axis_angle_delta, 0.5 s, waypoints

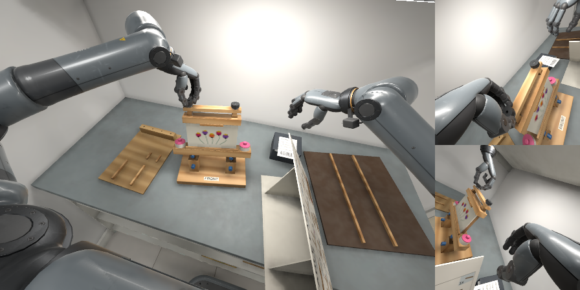R 624 -95 298, 15 21 -97, 58 77 26, 34, tips 17 22 123, 26 72 125, 6 73 125, -15 72 121. L 571 256 329, -18 -3 -98, -94 31 16, 18, tips 17 -31 122, 25 -64 124, 6 -66 124, -13 -40 60. Base. Head 17 49. Camera 124 23 684, 63 19 -75, 29 -96 0

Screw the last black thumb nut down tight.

right position: 0.1 0.0 0.0; gripper: 3.4; thumb: 0.0 -0.1 0.0; index: 0.0 0.0 0.0; middle: 0.0 0.0 0.0; ring: 0.0 0.0 0.0
left position: 0.2 0.2 0.0; rotation: -0.19 -0.04 -0.98 56.1; gripper: 0.0; thumb: 0.1 -1.3 -0.4; index: -0.1 0.7 -0.2; middle: 0.0 0.8 -0.2; ring: 0.0 0.0 -0.2
base: 0.0 0.0 0.0
